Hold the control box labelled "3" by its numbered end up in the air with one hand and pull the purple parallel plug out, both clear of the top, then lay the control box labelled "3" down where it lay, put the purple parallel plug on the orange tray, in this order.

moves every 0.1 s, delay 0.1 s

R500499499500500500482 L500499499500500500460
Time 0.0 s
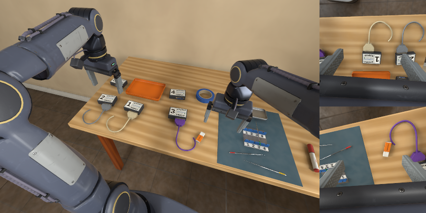C547 R559611330500600500408500540110e572534254 L450589360500600500408500540110e437533282

R497501503500496500500 L505502498503500499460
R493505509501491501500 L513506497506500497460
R487509516502484501500 L524510496511500495462
R482512523503477501500 L532514495515500494500
R477516528503472501500 L539518494519500492500
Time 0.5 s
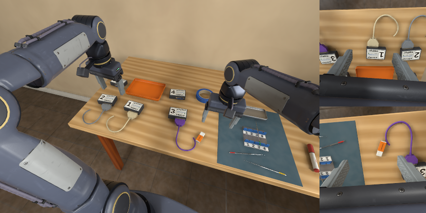C547 R555614335499600501403499524092e572536258 L457593359505599511408500540069e436533277

R475517531503470502500 L543520494521500491500
R475517532504469502500 L544520493522500490500
R475517532504468502500 L545520493523500490500
R475516532504469502500 L542518494522500491500
R475517532504469502500 L539516494519500491500
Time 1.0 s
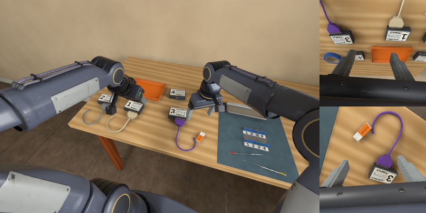C547 R541624354493600505407496463092e568546278 L481605356521584551408499540067e431535261

R474517532504469502500 L533513494516500492500
R474517532504469502500 L525509495512501494500
R475516531504469502500 L515505496507501497500
R474517531504468502500
R475516531504470501500 L502500499501500499500
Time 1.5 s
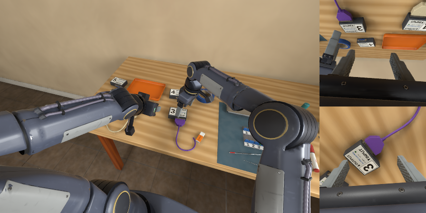C547 R529632370487599505438496422092e564559292 L492609354528571564408500540067e433534259

R477515529504472501500
R481513522503477501500
R486509516503482501500
R492504510502489501500 L501499498
R497501504
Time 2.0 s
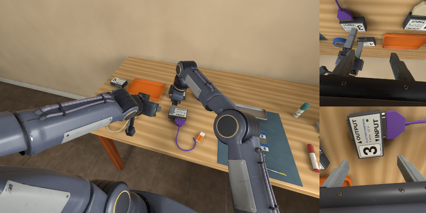C547 R519639382484599504476500403092e553579304 L492609354529571565408500540067e434534259

hold
hold
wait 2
R501499498
R501498497 L501499498
L501498497
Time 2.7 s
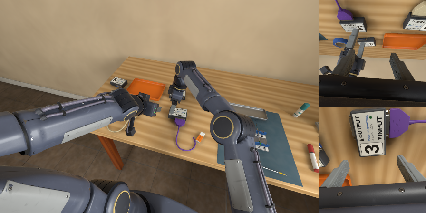C547 R518639383483599504478500402092e551582305 L492609354529571565408500540067e433534259

hold
hold
hold
R500507499
R499515499
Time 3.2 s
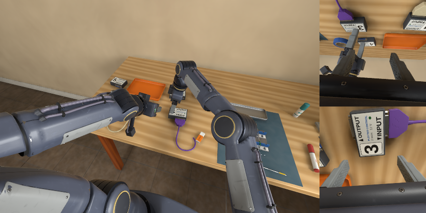C547 R518639383483599504478500403092e552581305 L492609354529571565408500540067e433534259

R498521500
R497523500
R498522500
R499518500
R499513500
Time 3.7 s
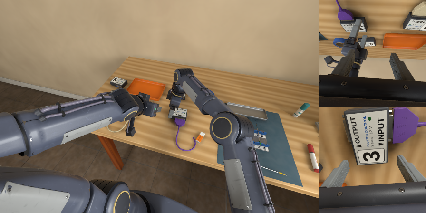C547 R517650383483599504478500403092e552585307 L492609354529571565408500540067e433534259

R499509499500500500460
R499506499500500500460
R500503499500500500460
hold
R501499499501500500460
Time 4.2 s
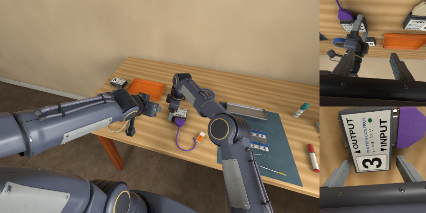C547 R516655383483599503478500403074e551587307 L492609354529571565408500540067e433534259

R500498499501500500460
R500499499500500500490
R500499498500500500490
R501499498500500500490
hold
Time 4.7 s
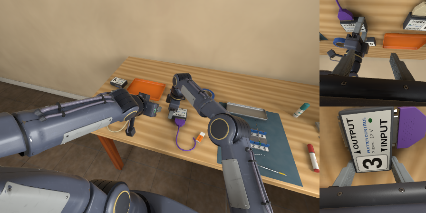C547 R516655383483599504478500403064e551587307 L492609354529571565408500540067e433534259

hold
R500499499
hold
hold
R501490498
R501481497 L502500498
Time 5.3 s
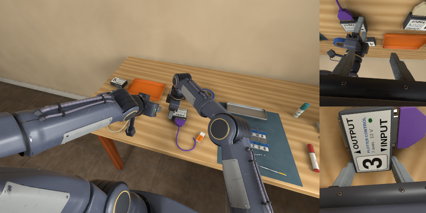C547 R516655383483599504478500403064e551587307 L492609354529571565408500540067e433534259

R501471495 L509501497
R500465493 L517502495
R499459491500504500500 L528504492
R497456489500509500500 L535507490
R495461486500511500500 L537507490
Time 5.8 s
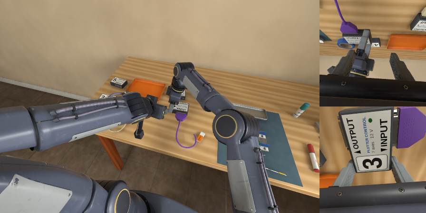C547 R516638381483598505474500404064e552579304 L501611352528571565408500540067e435533263

R492468484500510500500 L536506490
R492477485499507500500 L530504492
R493484487499505500500 L521503494
R496492492 L512501496
hold
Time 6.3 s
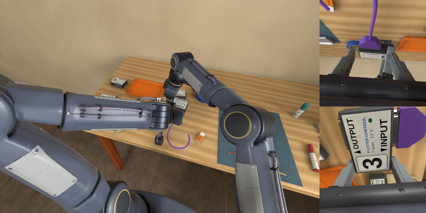C547 R512625374484598507460500408064e552566298 L516614348528571565408500540067e437533283

R500499498
hold
L501501500
L504507505
L506513511
L507517515
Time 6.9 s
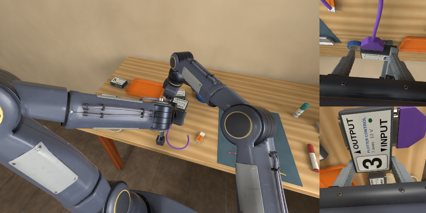C547 R512625374484598507460500408064e552567298 L517615349529571565408500540067e438534285

L507517515
L506514512501500501500
L505509508501500501460
L503504504501499500460
L501501501500499500460
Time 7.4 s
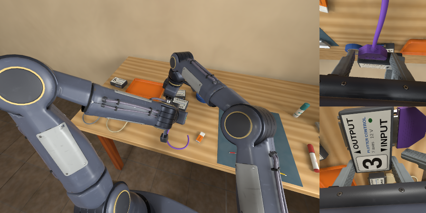C547 R512625374484598507460500408064e552566298 L520623356528571565408499540067e442537300

L501500499500500500500
hold
L500499499500500500460
L500499498500500500490
L500499498500500500490
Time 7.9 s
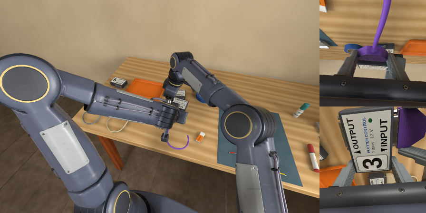C547 R512625374484598507460500408064e552566298 L520624357528571565408500540054e442538301

L501499499500500500490
L501499499
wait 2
L499499495
L497499492
L496499489
L496500487
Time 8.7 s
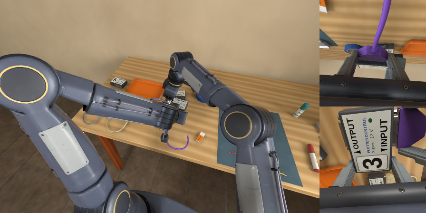C547 R511625373484599506459499409064e552566298 L520624356528570565408500540054e442537300

L496500485
L495500482
L494500479
L494499481
L494499484
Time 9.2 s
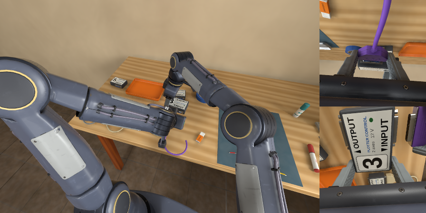C547 R512625374484598507460500408064e552567298 L517624349528571565408500540054e440535293

L495499486
L497499490
hold
hold
hold
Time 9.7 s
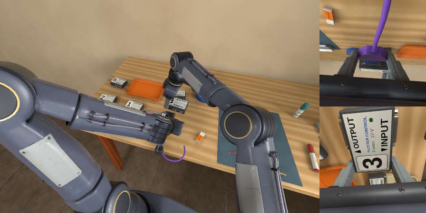C547 R512625374484598507460500408064e552567298 L515624345528571565408500540054e439535290

R504505503500499500500 L493500508500497500500
R508512508500496500500 L485501517500493500500
R510522513500494500500 L476502528500489500500
R510529514501492500500 L470502535500485500500
R508533512501492500500 L466502540501483500500
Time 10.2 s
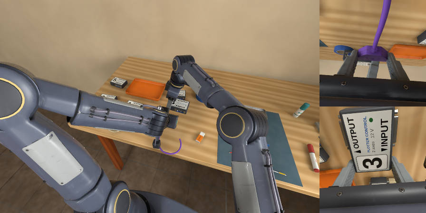C547 R515633379483598505467500405064e552574302 L506625356518571568403500526054e439535291

R505535509500492500500 L463503543501482500500
R503532505500493500500 L463503542500483500500
R501528503501495499500 L463503542500483500500e497509522
R501523501 L463502542501482501500e497511524
R500518501 L463502541501482501500e499512524
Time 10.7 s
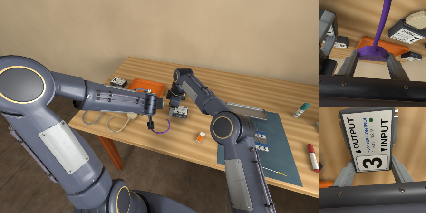C547 R517650383484599504478501403064e552584306 L486627379495571570400500493054e438539301

R501513500500500500500 L466502539500483500500
R501509500500500501520 L468502536500485500500
R501504499 L476501527501488500500
R500501498500500500500 L482500519501491500500
L491500509
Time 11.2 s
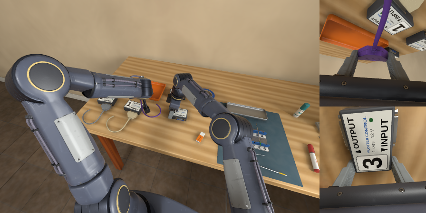C547 R517655383483598504478500403064e552586307 L472628396479571567405500470054e438543309

L497499502
hold
L501498499500499500500
L501499499
hold
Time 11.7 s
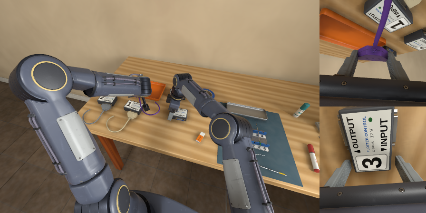C547 R517655383483598504478500403084e552586307 L471628398477571567405500468054e438544311

hold
R502490498 L499499508500497500500
R504480498 L497500520500494500500
R507470497 L495502533500490500500
R511464495 L494502543501486500500
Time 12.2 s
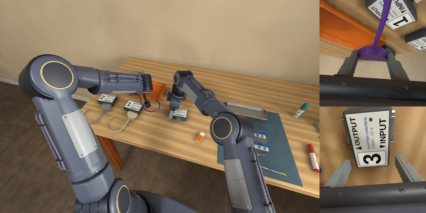C547 R518650383483598504478500403084e552584306 L470629404473571565408500462054e439546314

R517459493 L493502550501484500500
R522459490 L493502552501484501500e520537542
R526462487 L493505551501484501500
R527466486 L493511548501484500500
R525473487 L494520538501487500500
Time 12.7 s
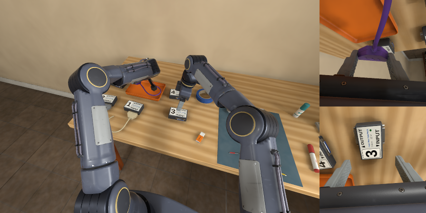C547 R528630379483598505478501403084e559572301 L466632430455571554423500436054e449563334

R520479489 L495528527501489500500
R511488493 L498532515
L499531507
L499526501
L500521499500500500500
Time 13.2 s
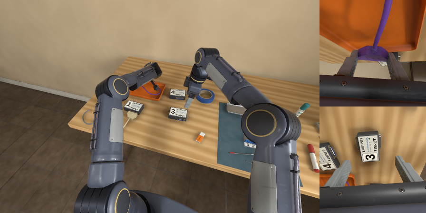C547 R534623375483598504478500403084e564566296 L464648441449571549431500427054e459582346

R501499498 L501515498
L501510499500500500512
L501505499
hold
hold
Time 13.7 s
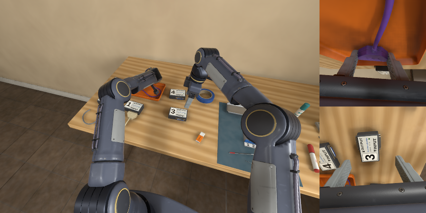C547 R534623375483598504478500403084e564566297 L464654441449571548432500427054e460586347

hold
hold
hold
hold
L503490496e499499500
L506481493
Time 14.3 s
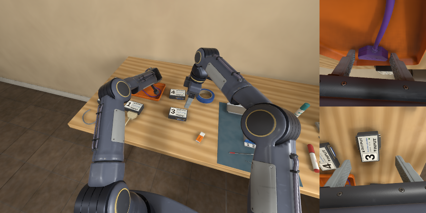C547 R534623375483598504478500403084e564566297 L464654441449571548432500427066e460586347

L509470490
L513462487
L514458486
L514458486
L512463487
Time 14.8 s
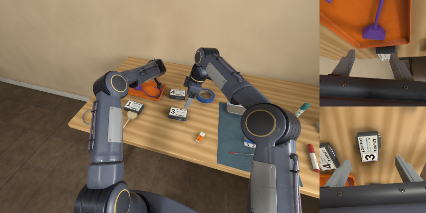C547 R534622375483598504478500403084e564566297 L469637436449571549431500427066e460576343

L510470490
L505483494e501497498
L502493497
hold
hold
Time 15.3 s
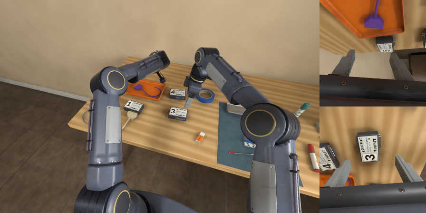C547 R534622375483598504478500403084e564566297 L473627433449571548431500427066e460570340

hold
hold
hold
hold
hold
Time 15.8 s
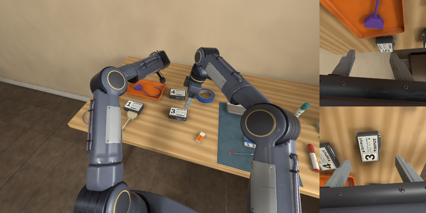C547 R534622375483598504478500403084e564566297 L473627433449571548431500427066e460570340

hold
hold
hold
hold
hold
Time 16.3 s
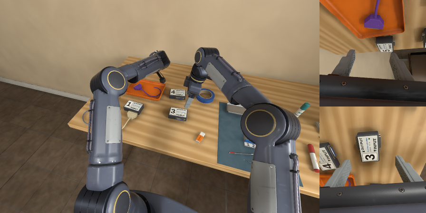C547 R534622375483598504478500403084e564566297 L473627433449571548431500427066e460570340

done
